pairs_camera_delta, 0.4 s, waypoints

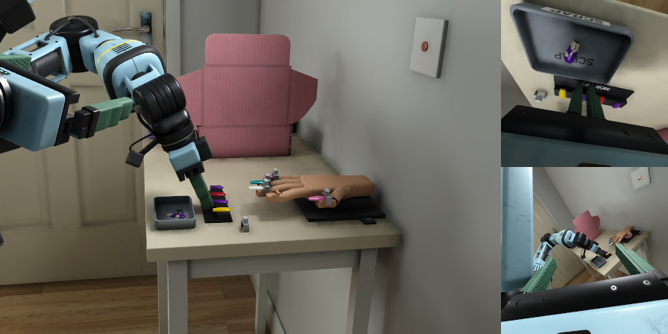R -183 -81 538, 26 -23 94, 91 39 -16, 110. L -82 62 992, 36 86 36, -16 -32 93, 9. Camera 399, 4 -95 -32

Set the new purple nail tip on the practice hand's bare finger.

L: position x=+3 y=-17 z=-6 rotation rx=-0.3 ry=-0.1 rz=+0.3 grip=-1
